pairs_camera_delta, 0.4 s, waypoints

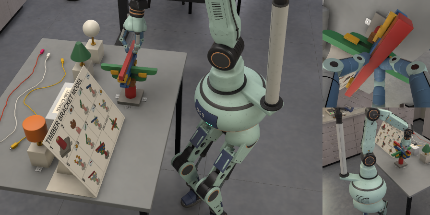R -121 -239 1736, -15 87 47, 97 21 -9, 12, tips 0 -18 147, 7 10 143, -6 10 144. Base. Camera 1225, -1 -73 -68

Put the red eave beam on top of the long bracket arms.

position x=+0 y=+5 z=+5 rotation rx=-0.1 ry=+0.0 rz=+0.0 grip=-12 thumb thumb_x=+0 thumb_y=+18 thumb_z=-9 index index_x=-9 index_y=-11 index_z=-7 middle middle_x=+10 middle_y=-13 middle_z=-9
